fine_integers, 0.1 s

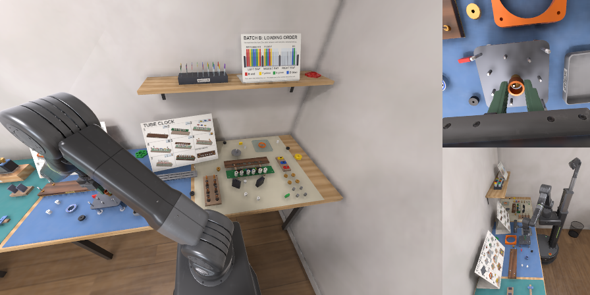R 385 474 96, 0 0 -100, -1 -100 0, 25. Base. Head -9 41. Camera -86 -10 723, 74 -11 -66, -15 -99 0
38493,47426,9629,-31376,117,24,2545,0,0,0,-1492,7221

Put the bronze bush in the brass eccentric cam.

38433,47434,9348,-31375,118,22,46,0,-4,0,-1490,7221
